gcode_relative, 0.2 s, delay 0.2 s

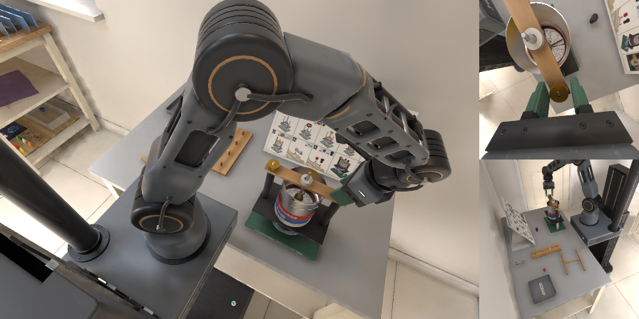R 283 -318 265, 10 32 -94, 96 -28 0, 38. Base. Camera -100 -217 741, 57 25 -78, 45 -89 5

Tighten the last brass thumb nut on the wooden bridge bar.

G91 G1 X0.4 Y-0.9 Z-1.0 A-5.5 B1.7 C-0.1 S37.9
